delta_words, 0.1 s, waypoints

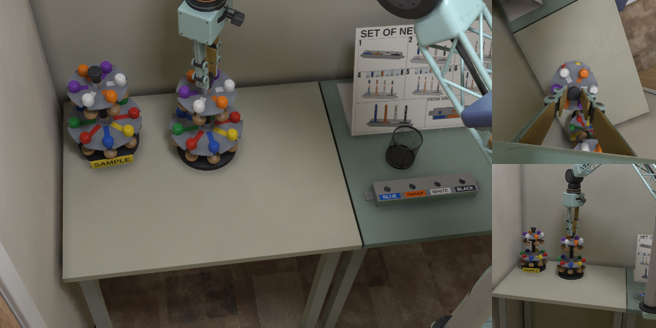R -41 1218 1101, 0 100 0, -40 0 -91, 34. Camera 2296, 4 82 57, 100 -5 0

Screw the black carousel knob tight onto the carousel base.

R up 1 ccw 1 open 8
